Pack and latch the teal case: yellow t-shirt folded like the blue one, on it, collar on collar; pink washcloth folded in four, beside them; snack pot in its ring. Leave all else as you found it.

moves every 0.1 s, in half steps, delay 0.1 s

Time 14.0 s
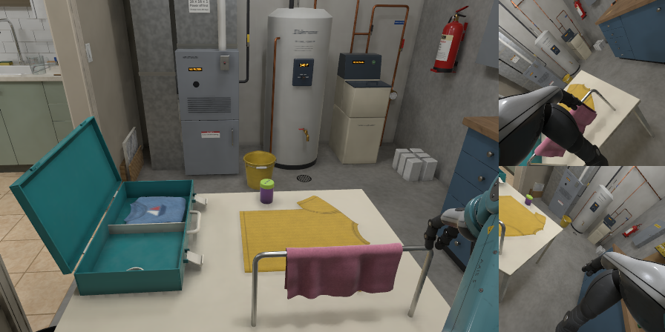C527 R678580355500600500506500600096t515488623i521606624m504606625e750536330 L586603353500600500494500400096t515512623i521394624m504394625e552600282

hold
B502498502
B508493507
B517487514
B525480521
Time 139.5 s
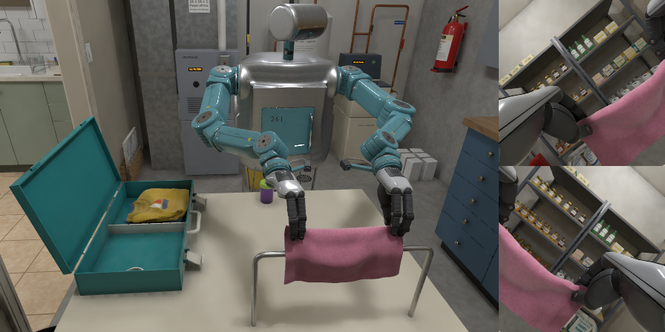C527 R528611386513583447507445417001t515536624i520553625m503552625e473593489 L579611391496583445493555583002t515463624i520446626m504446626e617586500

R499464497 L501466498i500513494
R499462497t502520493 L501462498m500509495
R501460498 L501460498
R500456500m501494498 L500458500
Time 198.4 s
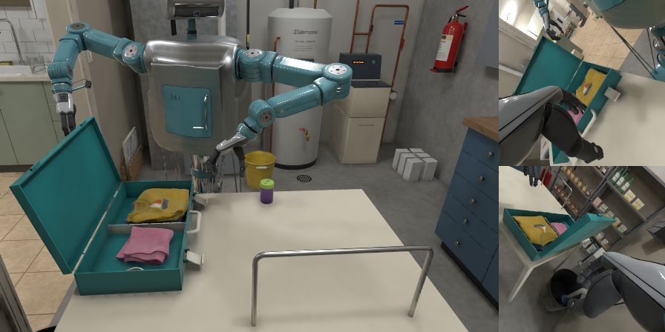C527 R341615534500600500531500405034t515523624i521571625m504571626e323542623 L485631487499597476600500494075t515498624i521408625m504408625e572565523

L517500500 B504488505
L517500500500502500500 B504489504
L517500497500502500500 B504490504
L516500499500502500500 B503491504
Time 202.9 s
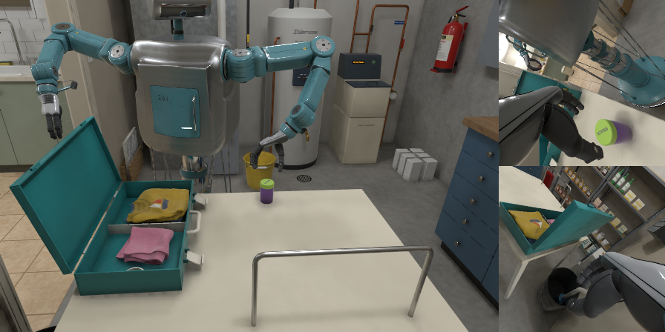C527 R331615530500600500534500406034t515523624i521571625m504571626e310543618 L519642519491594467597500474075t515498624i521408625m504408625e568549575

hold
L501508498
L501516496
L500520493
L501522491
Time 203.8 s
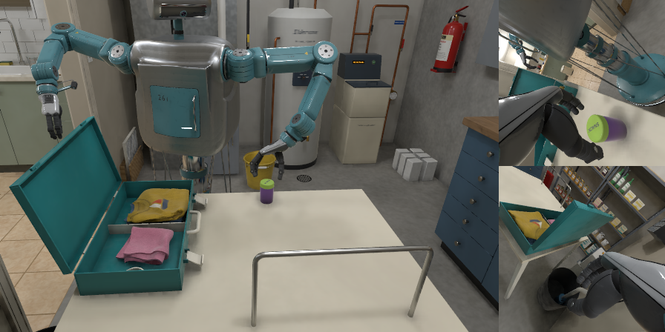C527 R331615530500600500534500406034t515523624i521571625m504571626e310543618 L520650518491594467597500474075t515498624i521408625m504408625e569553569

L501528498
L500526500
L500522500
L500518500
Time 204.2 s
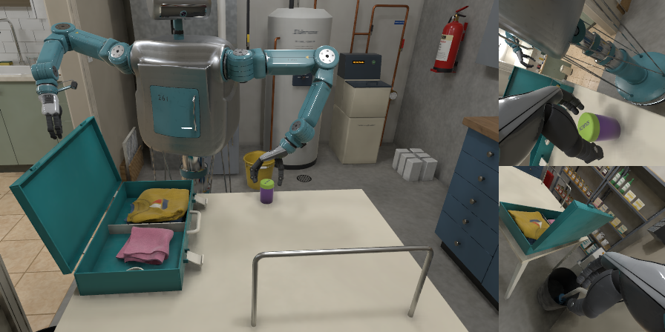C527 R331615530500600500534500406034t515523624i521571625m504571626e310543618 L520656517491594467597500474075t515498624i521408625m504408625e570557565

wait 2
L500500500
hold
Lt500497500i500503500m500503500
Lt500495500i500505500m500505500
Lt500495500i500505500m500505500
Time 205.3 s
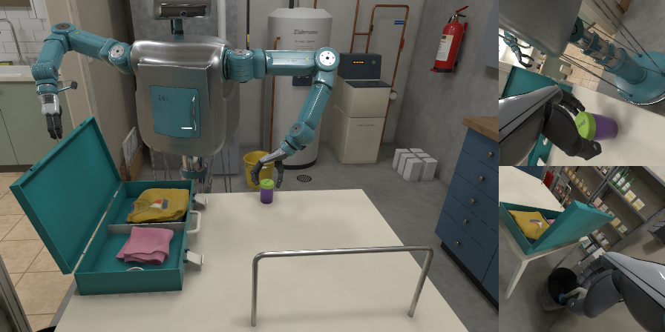C527 R331615530500600500534500406034t515523624i521571625m504571626e310543618 L520657517491594467597500474060t515491624i521416625m504416625e570558564

Lt500496500i500505500m500505500
Lt500496500i500505500m500505500
Lt500496500i500505500m500505500
Lt500496500i500505500m500505500
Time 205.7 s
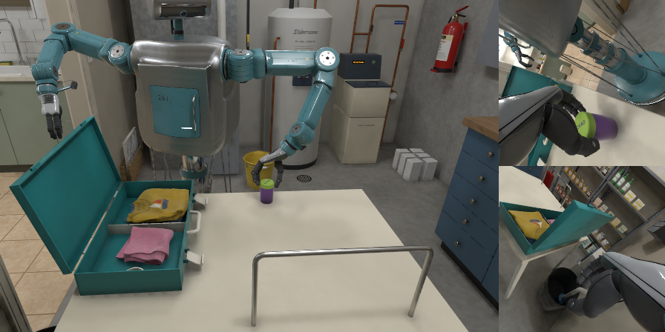C527 R331615530500600500534500406034t515523624i521571625m504571626e310543618 L520657517491594467597500474050t515486624i521422625m504422625e570558564

Lt500501500i500502500m500505500
Lt500497500i500502500m500501500
Lt501489499i500505499m500502499
Lt501481497i499510498m500503499
Lt501480497i499511498m500505499
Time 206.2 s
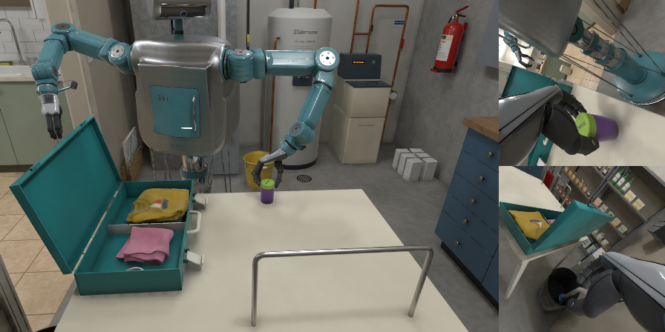C527 R331615530500600500534500406034t515523624i521571625m504571626e310543618 L520657517491594467597500474046t515485624i521425625m504424625e570558564

Lt501480497i499513498m500507499
Lm501508498
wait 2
L498486499
L497468498
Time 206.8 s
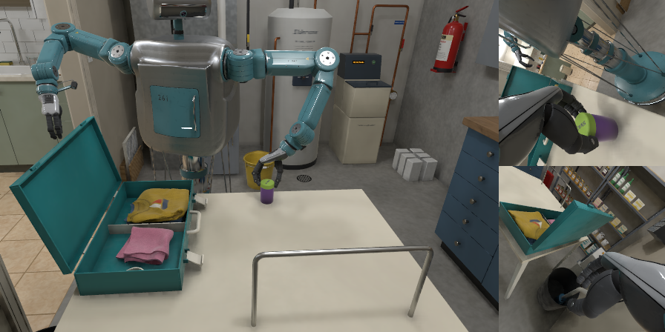C527 R331615530500600500534500406034t515523624i521571625m504571626e310543618 L520657517491594467597500474044t515484625i521425625m504425625e570558564

L495458497
L493458495500498500500
L493458493
L491460492
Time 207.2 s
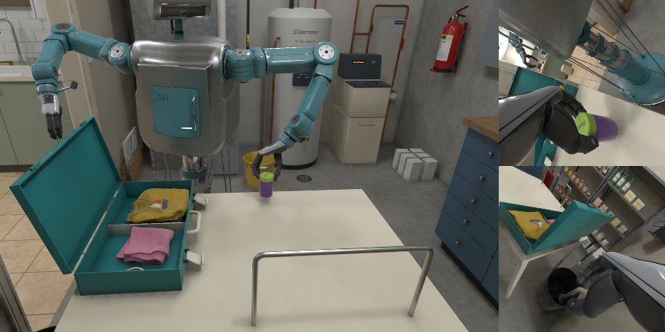C527 R331615530500600500534500406034t515523624i521571625m504571626e310543618 L519648516491594467597500475044t515484625i521425625m504425625e570554568

L488466489500498500500
L486472485500496500500
L482478483500494500500
L479480481500492500500
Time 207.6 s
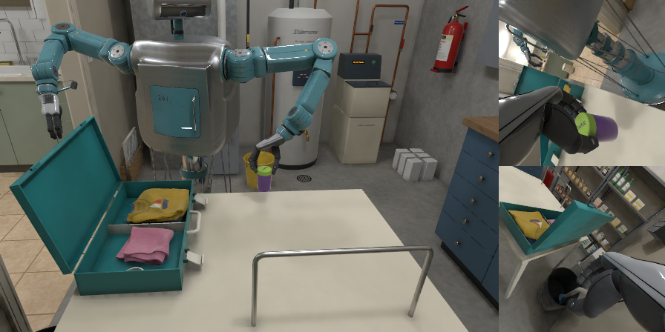C527 R331615530500600500534500406034t515523624i521571625m504571626e310543618 L516641513493594467598500478044t515484625i521425625m504425625e569551569

L474480475499492502500
L470480470499492502500
L466482465500490500500
L459484460500490500500
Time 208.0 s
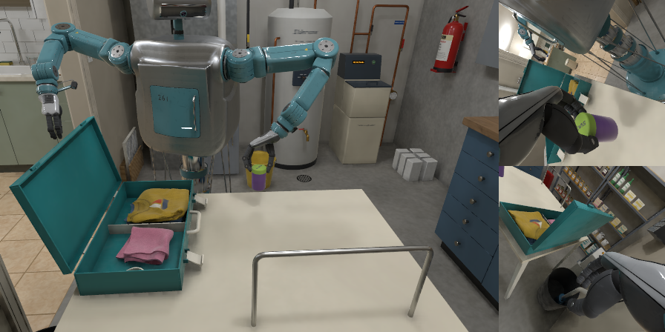C527 R331615530500600500534500406034t515523624i521571625m504571626e310543618 L510637508494594466599500483044t515484625i521425625m504425625e570550565

L454484457500492500500
L451484452499492502500
L448486448499490502500
L445486446500488500500
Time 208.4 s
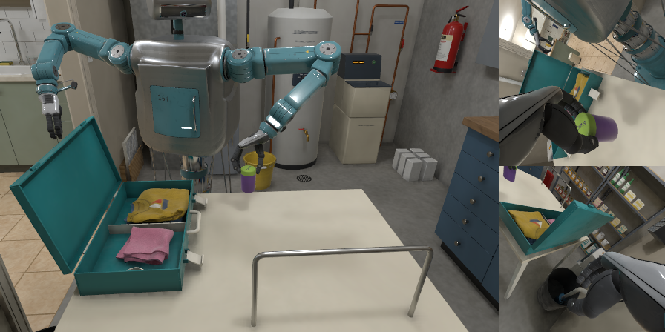C527 R331615530500600500534500406034t515523624i521571625m504571626e310543618 L501634498496594466599500490044t515484625i521425625m504425625e570552554

L443488444500488500500
L443488442500488500500
L444490440499488502500
L446494441499490502500
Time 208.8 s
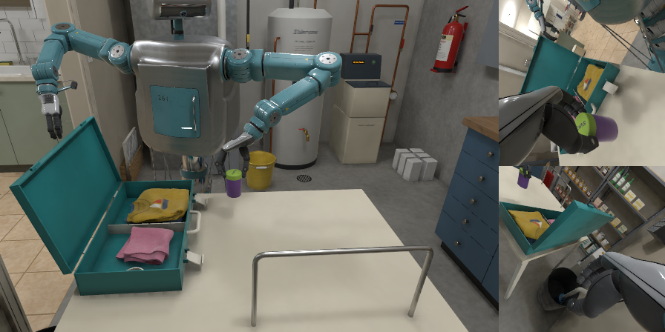C527 R331615530500600500534500406034t515523624i521571625m504571626e310543618 L487632484500594466600500499044t515484625i521425625m504425625e567560535

L446496444500490500500
L448496445500490500500
L450498446498490499500
L452500446498490499500e463520441
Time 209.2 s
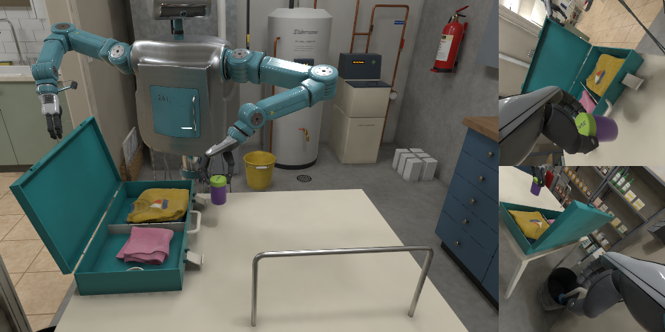C527 R331615530500600500534500406034t515523624i521571625m504571626e310543618 L477631473502594466600500506044t515484625i521425625m504425625e562566524

L452498446499492502500
L453498444499492502500
L455500445500492500500
L453498444500492500500
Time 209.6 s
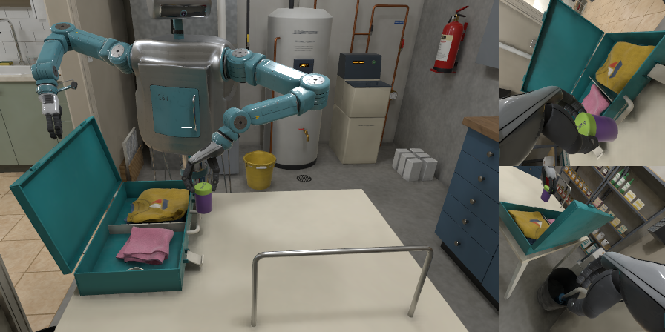C527 R331615530500600500533500406034t515523624i521571625m504571626e310542618 L467631461504594466599500512044t515484625i521425625m504425625e553571512

L453498444498492499500
L455500445497492501500
L455500445499492502500
L455498445500492500500
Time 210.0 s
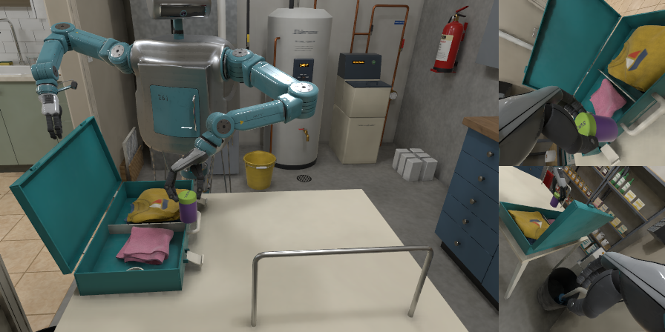C527 R331615530500600500534500406034t515523624i521571625m504571626e310542618 L458631449506594466598500518044t515484625i521425625m504425625e543575502

L456498448500492500500
L457498449497492501500e448498467
L459500450497492501500e445500470
L460498449498492499500
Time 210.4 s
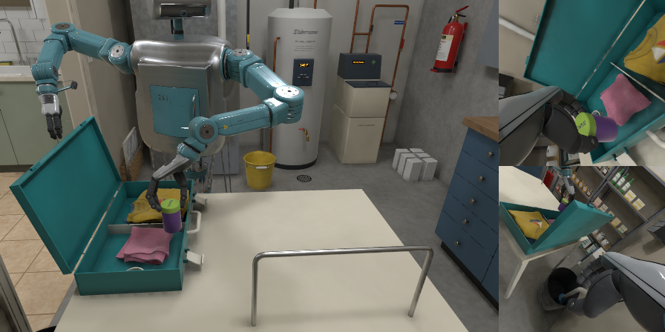C527 R331615530500600500534500406034t515523624i521571625m504571626e310542618 L447631436508594467597500525044t515484625i521425625m504425625e528576492

L461500451500494500500
L461498454499494502500
L462498457499494502500
L463500458498494499500
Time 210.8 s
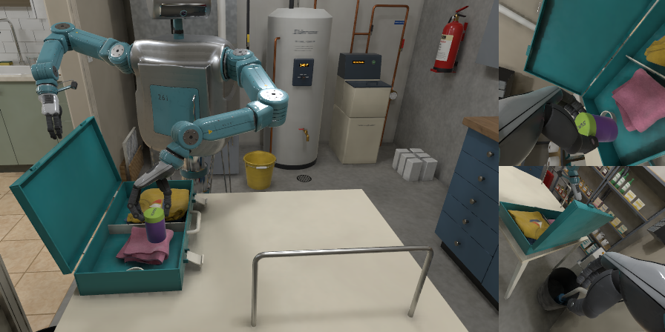C527 R331615530500600500533500406034t515523624i521571625m504571626e310542618 L440631427510594468596500529044t515484625i521425625m504425625e519577489

L463506455498494499500
L463512455
L464518461499496502500
L468524466499496502500
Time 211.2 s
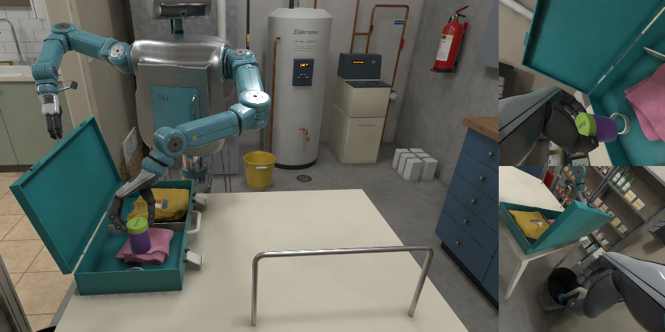C527 R331615530500600500533500406034t515523624i521571625m504571626e310542618 L431633417511594468595500532044t515484625i521425625m504425625e502578485

L480528476
L491528489498498499500
L498532496
L498536499
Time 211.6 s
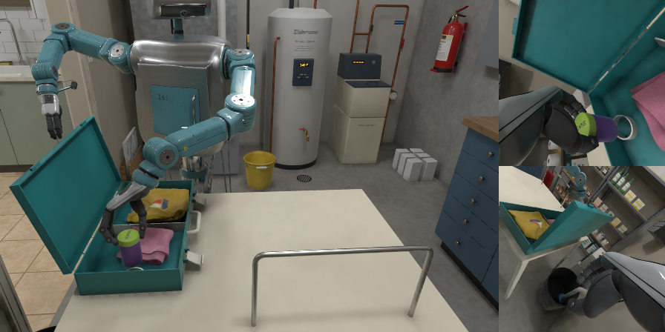C527 R331615530500600500534500406034t515523624i521571625m504571626e310542618 L428639414512594468594500534044t515484625i521425625m504425625e495580486

L500538500
L500534500
L500522500
hold
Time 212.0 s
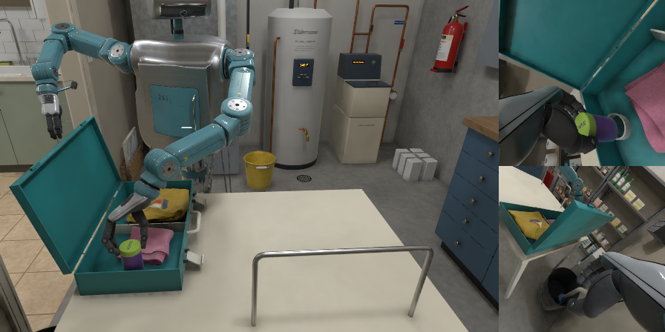C527 R331615530500600500534500406034t515523624i521571625m504571626e310542618 L428647414512594468594500534044t515484625i521425625m504425625e492585487

hold
hold
L499502502
L497504505
L494508505
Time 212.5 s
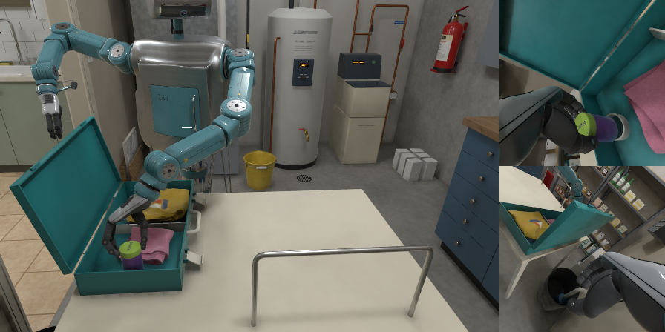C527 R331615530500600500534500406034t515523624i521571625m504571626e310542618 L428647414512594468594500534044t515484625i521425625m504425625e492585487

L494510505
L497514505
L499514502
L500514500
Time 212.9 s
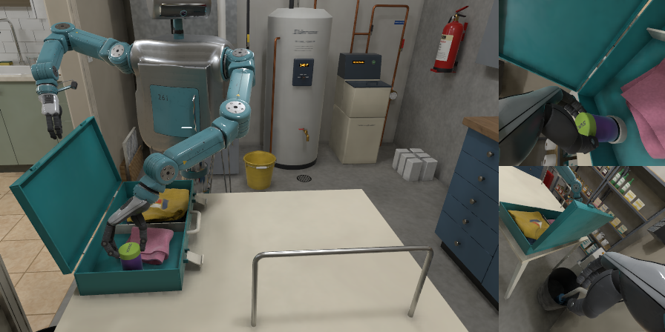C527 R331615530500600500534500406034t515523624i521571625m504571626e310542618 L427650415512594468594500534044t515484625i521425625m504425625e491586488

L500514500
L500512500
L500510500
L500506500
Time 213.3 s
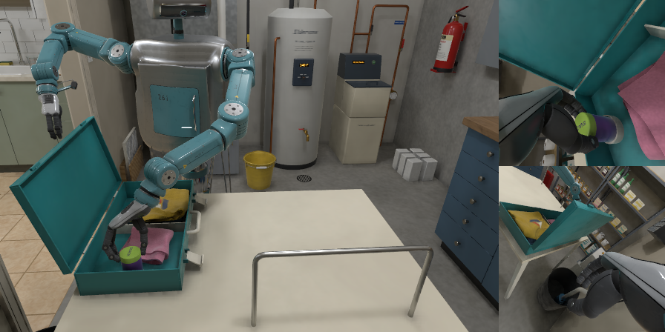C527 R331615530500600500534500406034t515523624i521571625m504571626e310542618 L427652415512594468594500534044t515484625i521425625m504425625e490587488

hold
hold
L500502500
L500506500
L502508501
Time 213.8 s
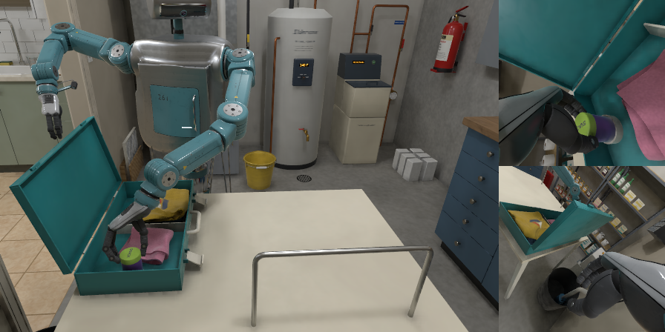C527 R331615530500600500534500406034t515523624i521571625m504571626e310542618 L427653415512594468594500534044t515484625i521425625m504425625e489588488

L502510501
L501512498
L501512498
L500508500
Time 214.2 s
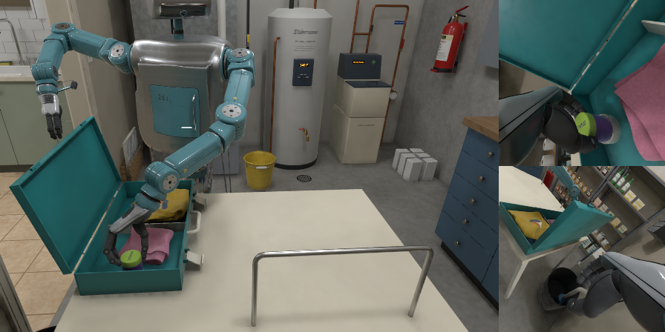C527 R331615530500600500533500406034t515523624i521571625m504571626e310542618 L427656414512594468594500534044t515484625i521425625m504425625e488589489

L500506500
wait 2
L502506501t501485498i500509499m500505499
Lt500495500i500503500m500502500
Lt500501500i500499500m500499500
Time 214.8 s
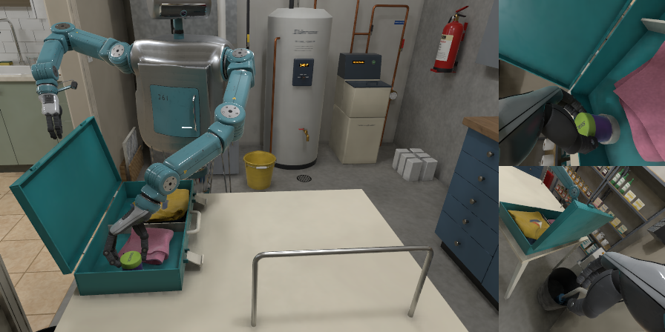C527 R331615530500600500534500406034t515523624i521571625m504571626e310542618 L427656414511594467594500534044t514484625i521425626m504424625e487589489

Lt500501500i500499500m500499500
Lt501502500i500498500m500498500
Lt501502500i500498500m500498500
Lt501505500i500494500m500495500
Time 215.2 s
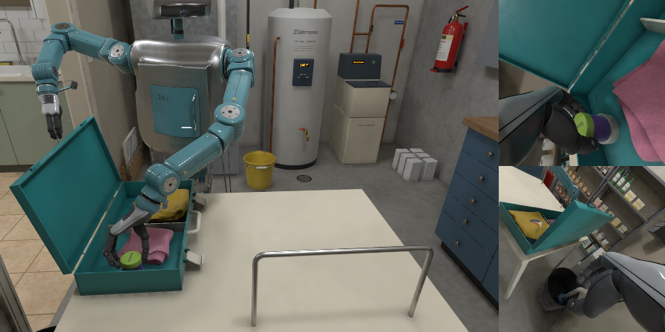C527 R331615530500600500534500406034t515523624i521571625m504571626e310542618 L427657415512594468594500534050t515487625i521423626m504422626e487590489

Lt500508500i500490500m500489500
Lm500492500
hold
Lt500501500
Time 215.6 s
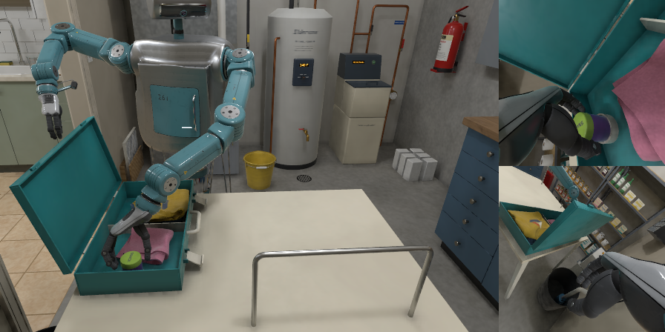C527 R331615530500600500534500406034t515523624i521571625m504571626e310542618 L427657415512594468594500534065t515493625i521414626m504413626e487590489

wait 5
L500498500
L499488502
L499478502e516484491
L501468503
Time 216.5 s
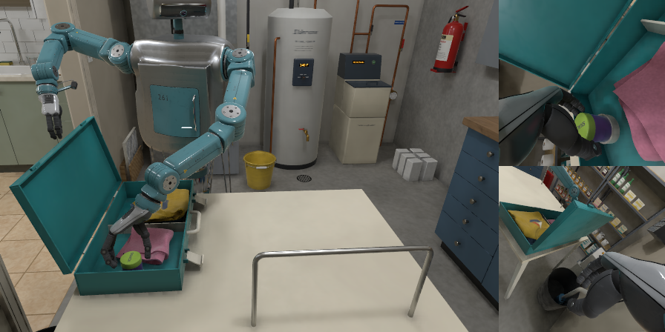C527 R331615530500600500533500406034t515523624i521571625m504571626e310542618 L427655415512594467594500534066t515494625i521413626m504413626e489588489

L499464504
L500460507
L502460511
L504460512
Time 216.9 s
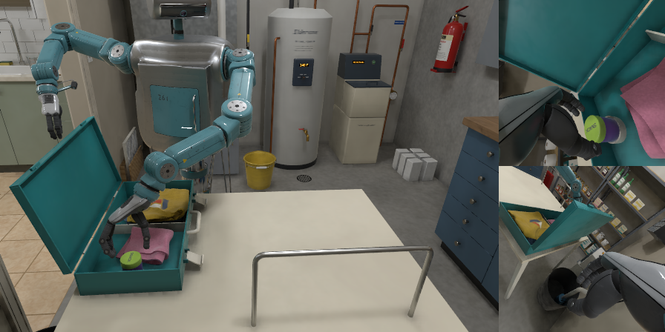C527 R331615530500600500534500406034t515523624i521571625m504571626e310542618 L427647416512594467594500534066t515494625i521413626m504413626e493585487

L508460517
L510462521
L514464522
L516468523
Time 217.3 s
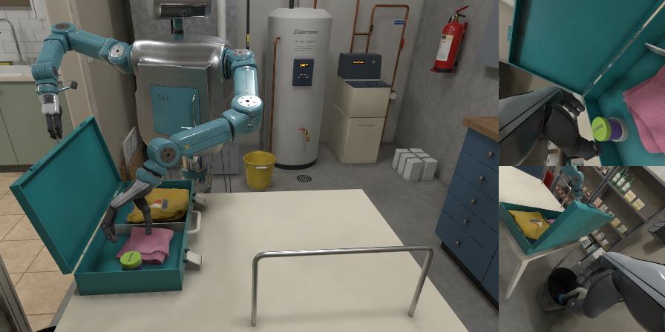C527 R331615530500600500534500406034t515523624i521571625m504571626e310542618 L429638420512594467594500534066t515494625i521413626m504413626e502581486

L516470523
L514476522
L514482519
L507490512e514488500
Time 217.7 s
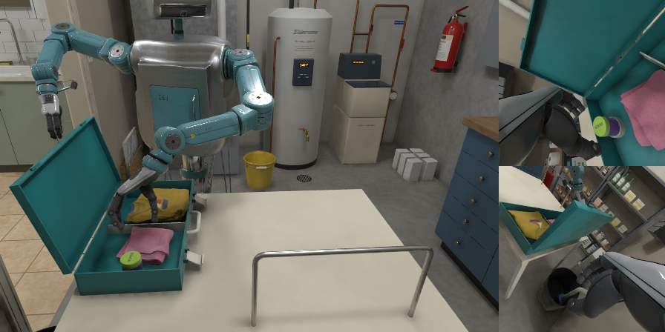C527 R331615530500600500534500406034t515523624i521571625m504571626e310542618 L432633425512594467594500534066t515494625i521413626m504413626e508579486

L502496504
hold
hold
L494488505503500499500t500499500i500501500m500503500
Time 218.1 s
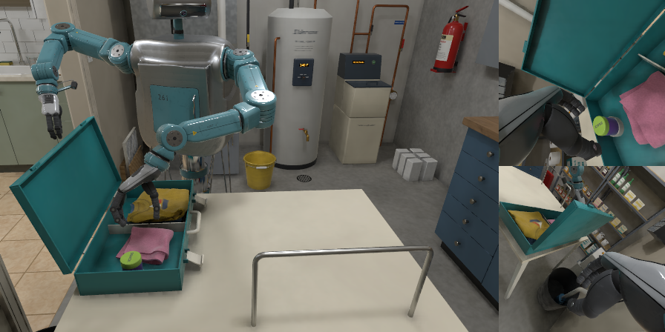C527 R331615530500600500534500406034t515523624i521571625m504571626e310542618 L433632425512594468594500534066t515494625i521413626m504413626e510577486

L488474511504502501500t500493500i500507500m500508500
L484466516506504502500t500490500i500511500m500512500
L483464518506504502500t500490500i500511500m500511500
L479460520508506503500t500491500i500505500m500506500
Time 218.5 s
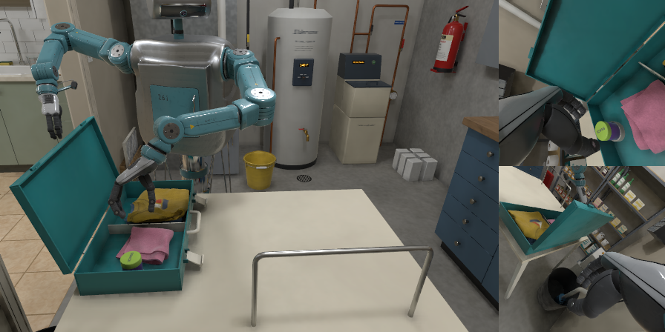C527 R331615530500600500534500406034t515523624i521571625m504571626e310542618 L430627428511595471595499532051t515487625i521421626m504422626e509576486

L478458521508506503500t500497500i500504500m500503500
L475456522508506503500t500497500
L473454525508506503500t500498499i500504499m500502499
L470452526508506503500i500501500m500501500
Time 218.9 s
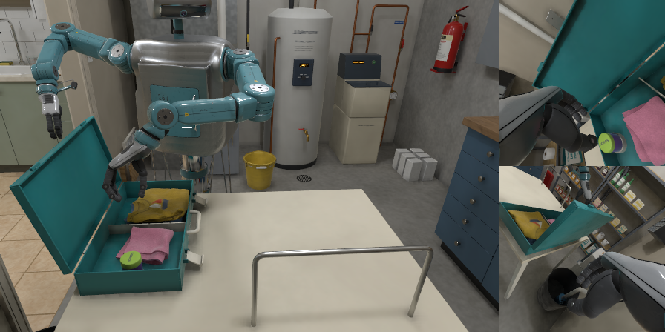C527 R331615530500600500534500406034t515523624i521571625m504571626e310542618 L424616434507597476596500528039t515481625i521427626m504427625e507571485

L469454527509506501500t500499500
L465452530511506502500i500499500
L464452531511506502500
L463452533509506501500e475470495
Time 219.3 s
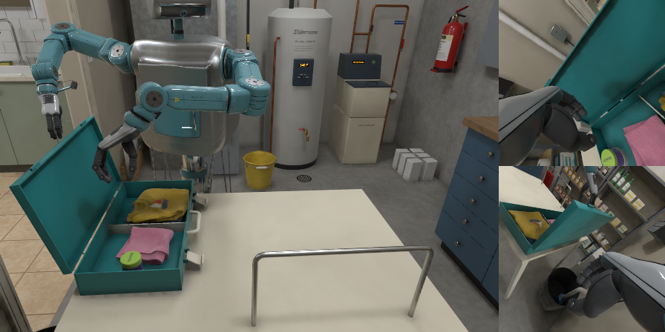C527 R331615530500600500534500406034t515523624i521571625m504571626e310542618 L418607439505598482597500524038t515480625i521427625m504427626e504568484

L462450535508506498500
L461446536508506498500
L458446537508506498500
L457448538508506498500
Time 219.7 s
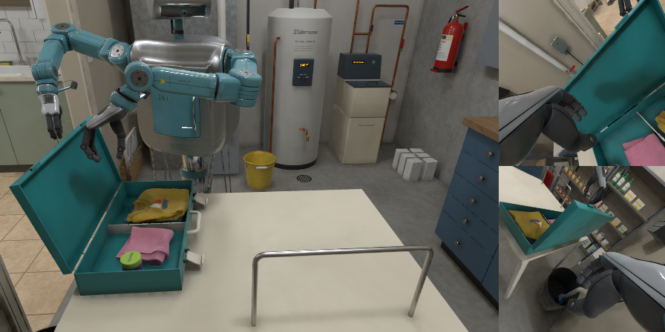C527 R331615530500600500534500406034t515523624i521571625m504571626e310542618 L410596447505599487598498519038t515480625i521427625m504427626e497562483

L454452539508504498500
L452456538507504500500
L452462535507506500500
L453472533506506499500
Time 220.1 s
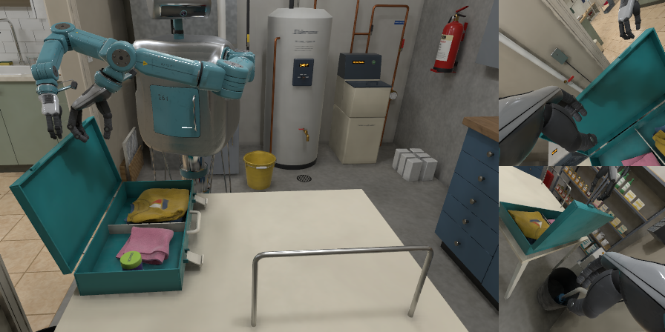C527 R331615530500600500534500406034t515523624i521571625m504571626e310542618 L400586455505600493599496516038t515480625i521427625m504427626e488556483

L453482531507504497500
L451490525506504499500
L451498522506504499500
L452504521
